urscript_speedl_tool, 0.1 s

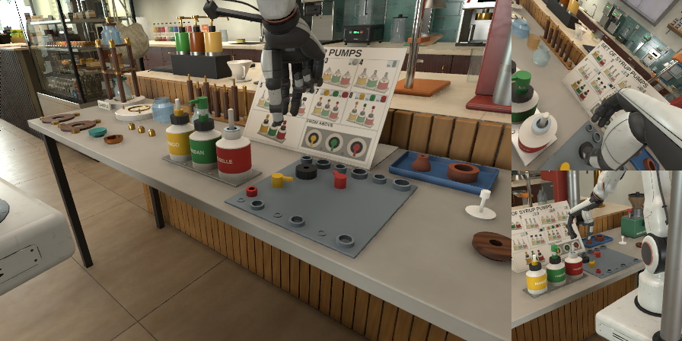R 53 184 713, 0 100 1, 37 -1 93, 57, tips 21 27 176, 33 106 178, 9 105 178, -14 57 94, -30 55 84. Base. Camera 338, -2 41 91, 100 4 0

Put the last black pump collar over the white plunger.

speedl(in_tool([-0.075, 0.002, 0.086, 0.01, 0.00, -1.24]), a=5)
rq_move(148)
set_thumb([0.000, 0.000, 0.000])
set_index([0.000, 0.000, 0.000])
set_middle([0.000, 0.000, 0.000])
set_ring([0.000, 0.000, 0.000])
set_little([0.000, 0.000, 0.000])
set_base([0.000, 0.000, 0.00])
